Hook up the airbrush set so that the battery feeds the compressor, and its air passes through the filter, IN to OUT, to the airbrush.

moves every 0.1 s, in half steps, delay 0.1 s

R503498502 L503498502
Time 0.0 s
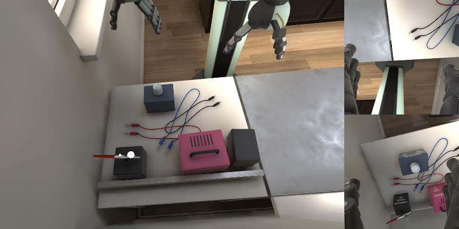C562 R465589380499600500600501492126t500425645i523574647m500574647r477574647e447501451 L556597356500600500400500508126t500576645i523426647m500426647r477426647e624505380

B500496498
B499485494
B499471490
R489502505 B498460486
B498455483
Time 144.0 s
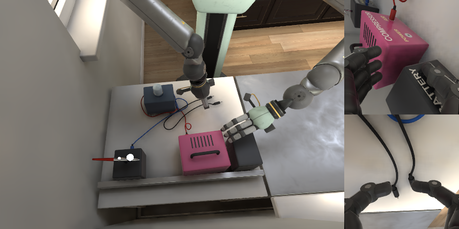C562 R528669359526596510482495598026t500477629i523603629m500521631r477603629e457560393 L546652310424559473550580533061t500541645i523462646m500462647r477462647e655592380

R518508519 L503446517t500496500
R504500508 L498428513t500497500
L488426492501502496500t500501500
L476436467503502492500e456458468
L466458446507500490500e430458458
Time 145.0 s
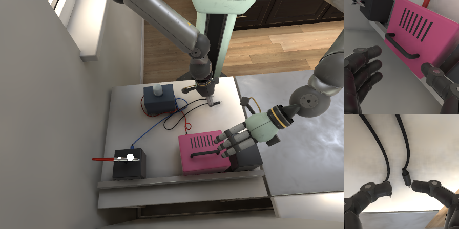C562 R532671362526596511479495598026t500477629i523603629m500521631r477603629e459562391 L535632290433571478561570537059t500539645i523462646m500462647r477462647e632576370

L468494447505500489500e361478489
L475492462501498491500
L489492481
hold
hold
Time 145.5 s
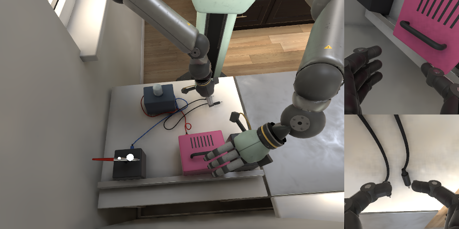C562 R532671362526596511479495598026t500477629i523603629m500521631r477603629e459562391 L528631279438576481567563539059t500539645i523462646m500462647r477462647e601571367

hold
hold
hold
L499498504
R499498502 L500498507
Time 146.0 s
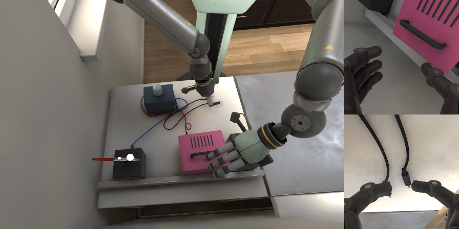C562 R532671362526596511479495598026t500477629i523603629m500521631r477603629e459562391 L528631279438576480566564539059t500539645i523462646m500462647r477462647e602571367

L500498507
hold
hold
R501500503m500499499
R502502504t500501500m500499500
R506506506
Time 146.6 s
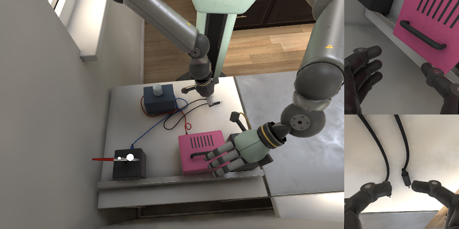C562 R532671362526596511479495598026t500477629i523603629m500521630r477603629e459562391 L528631279438576480566564539059t500539645i523462646m500462647r477462647e602571367

R507506507
R507506507
R507506507500498500500
R507508507
R506508506
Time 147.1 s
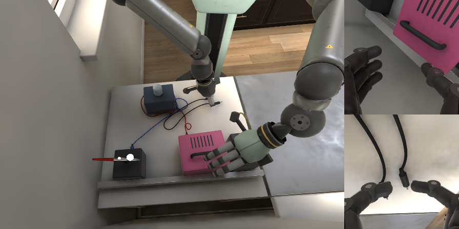C562 R534673364526596511478495597025t500478629i523603629m500520631r477603629e460563391 L528631279438576480566564539059t500539645i523462646m500462647r477462647e602571367

R506508506
R504508505
R504508505
R502508504
R502510504
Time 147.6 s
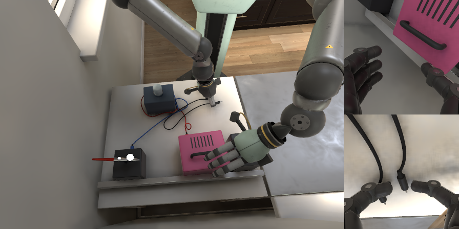C562 R535676365526596511478495597025t500478629i523603629m500520631r477603629e461565390 L528631279438576480566564539059t500539645i523462646m500462647r477462647e602571367

R502510504500498500500e508506496
R501498503500500500500e501504498
Re500502500
R501498503
hold
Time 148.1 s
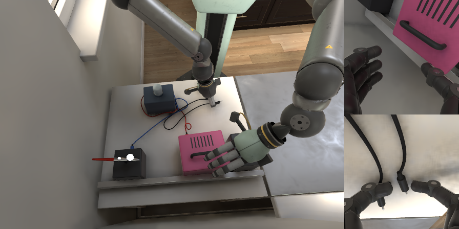C562 R535677365526596510479495598024t500478629i523603629m500520631r477603629e461566390 L528632279439576480566564539059t500539645i523462646m500462647r477462647e602571367

hold
hold
hold
hold
R497498505500498500500
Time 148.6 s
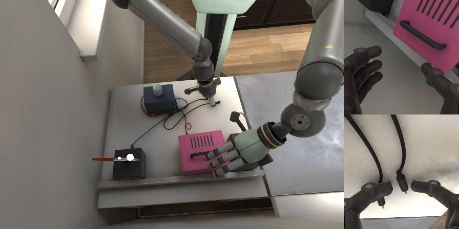C562 R535676365526596511478495598024t500478629i523603629m500520631r477603629e461565390 L528631279438576480566564539059t500539645i523462646m500462647r477462647e602571367

R494496506
R493498503
R494500501
R497502501
R499504502
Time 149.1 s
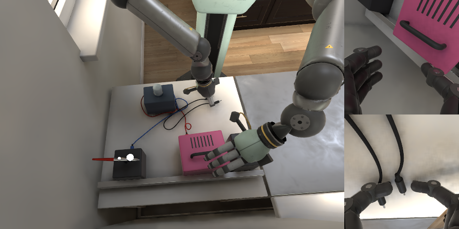C562 R534676365526596511478495597024t500478629i523603629m500520631r477603629e460565390 L528631279438576480566564539059t500539645i523462646m500462647r477462647e602571367

R501504503
R501498503
Rt500499500
hold
hold
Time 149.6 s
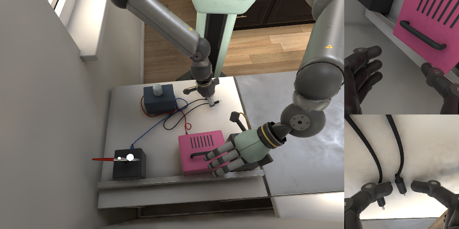C562 R534677365526596511478495597025t500478629i523603629m500520631r477603629e460565390 L528631279438576480566564539059t500539645i523462646m500462647r477462647e602571367

hold
hold
hold
Rt500501500m500498500
Rt500505500m500495500
Rm500495500
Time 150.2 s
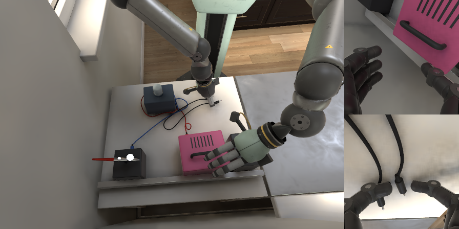C562 R534677365526596511478495597024t500478629i523603629m500520631r477603629e460565390 L528631279438576480566564539059t500539645i523462646m500462647r477462647e602571367

Rm500495500
Rt500503500m500495500
Rt500503500m500495500
Rt500503500m500495500
Rt500504500m500495500
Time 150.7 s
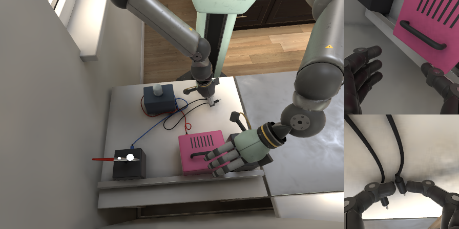C562 R534677365526596511478495597012t500483629i523603629m500512631r477603629e460565390 L528631279438576480566564539059t500539645i523462646m500462647r477462647e602571367

Rt500504500m500495500
Rt500501499m500497498
Rt500506496i500497502m500490494r500497502
Rt500509494i500494505m500484490r500494505
Rt500511494i500494505m500483489r500494505
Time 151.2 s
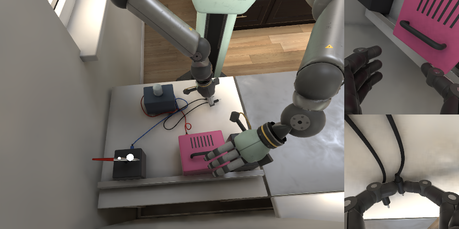C562 R534677365526596511478495597006t500485629i523602630m500509631r477602630e460565390 L528631279438576480566564539059t500539645i523462646m500462647r477462647e602571367

Rt500510494i500494505r500494505
Ri500494505r500494505
R499484502i500494505r500493505
R500468500500502500500t500511494i500494505r500493505
R502472501i500494504
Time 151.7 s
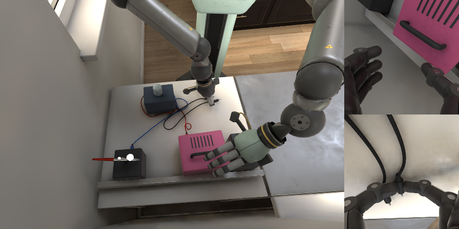C562 R534675365526596511478495597006t500486629i523595636m500509631r477593637e460565391 L528631279438576480566564539059t500539645i523462646m500462647r477462647e602571367

R501488503r500495503
Ri500497502r500497502
Ri500496502
Ri500496502r500498501
Rr500499500
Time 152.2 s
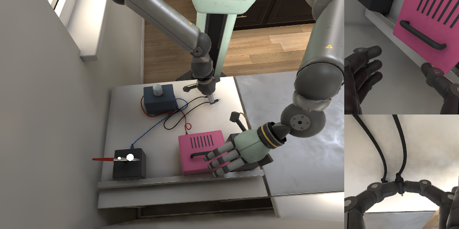C562 R534672365526596511478495598005t500486629i523587641m500509631r477586642e459563391 L528631279438576480566564539059t500539645i523462646m500462647r477462647e602571367

Ri500496502
R502498501i500496502r500498501
Ri500496502r500496502
hold
Ri500497501
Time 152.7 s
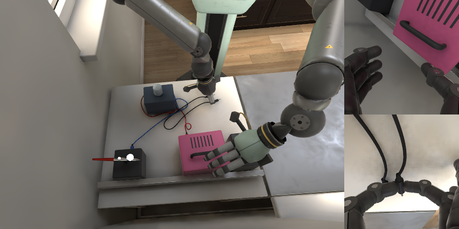C562 R534672365526596511478495597005t500486629i523581644m500509631r477583643e460563391 L528631279438576480566564539059t500539645i523462646m500462647r477462647e602571367

Ri500497501r500497501
R499484497500506500500
R497452486500520500500
R494436472498538499500i500499500r500498501
R492448461498552499500
R492468454500560500500
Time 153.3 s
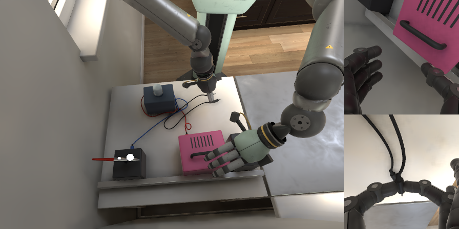C562 R533664362528596507494495600005t500486629i523578645m500509631r477579645e456560393 L528631279438576480566564539059t500539645i523462646m500462647r477462647e602571367

R490484450500562500500e497504501
R493492450500562500500
R493494450497560501500
R493498452497562501500
R492498454498562499500
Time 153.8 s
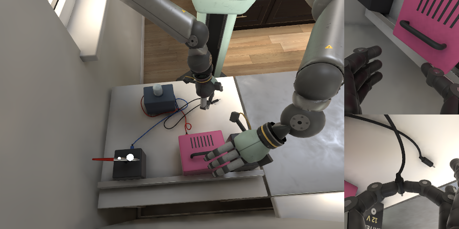C562 R531659347527596491550494587005t500486629i523577645m500509631r477577645e455561394 L528631279439576480566564539059t500539645i523462646m500462647r477462647e602571367

R492498451498562499500
R493498450499562502500
R493500450499562502500e536510483
R495504451497562501500e538512482
R494516455497558501500e542522480
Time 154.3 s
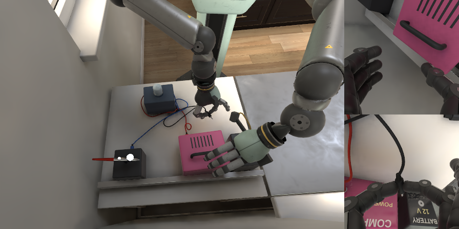C562 R528659334518596479587494549005t500486629i523577645m500509631r477577645e460564391 L528631279439576480566564539059t500539645i523462646m500462647r477462647e602571367

R494536462498546499500e539532481
R496548471500530500500 L503506507
R499546476500514500500 L506522509
R503532485 L508536510
R501514496 L506540509
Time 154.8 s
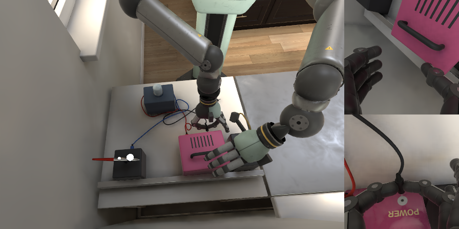C562 R526670322508596474599494509005t500486629i523577645m500509631r477577645e469572386 L528634280439576480566564539059t500539645i523462646m500462647r477462647e603572367

R502502501497500501500 L503534507
L499524504
L499516504
L498518503t500503501
L496518502
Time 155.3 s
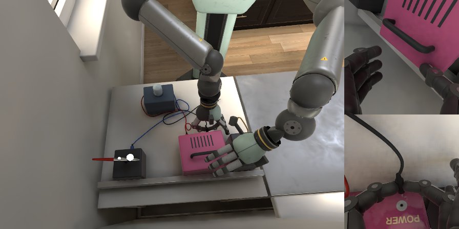C562 R527671322507596473600495508005t500486629i523577645m500509631r477577645e470573386 L530640281439576480566564539056t500536644i523462646m500462647r477462647e605576366

Lt500507501
R497500501 L494516501t500508502
Lt500510502
Lt500511502
Lt500512502
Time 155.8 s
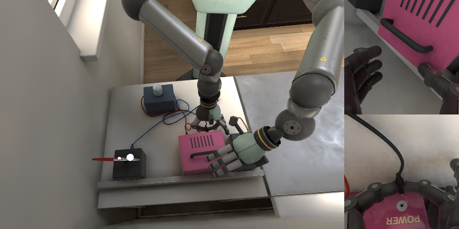C562 R527672322507596473600495508005t500486629i523577645m500509631r477577645e470573386 L530641281439577480567563540054t500534644i523462646m500462647r477462647e604576366

L494516501t500513502
R497500498 Lt500514502
Lt500515502
R498500499 Lt500515502
Lt500516501
